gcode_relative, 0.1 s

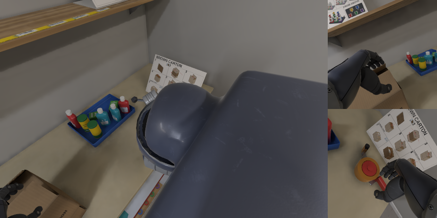R 305 -644 142, -6 -1 -100, 19 -98 0, 45, tips 15 17 125, 21 77 126, 4 77 125, -12 78 122, -27 80 109. L 422 -44 386, 34 -45 -83, -84 24 -48, 62, tips 15 -8 124, 21 -84 125, 4 -86 126, -12 -85 122, -28 -88 109. Base. Head -70 47. Camera 60 -76 833, 23 -64 -74, -94 -34 0

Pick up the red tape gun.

T1 G91 G1 X-12.0 Y-14.8 Z-8.3 A0.0 B-0.9 C-5.1 S45.1
T2 G91 G1 X0.0 Y-0.4 Z-0.1 A0.0 B0.0 C0.0 S61.3
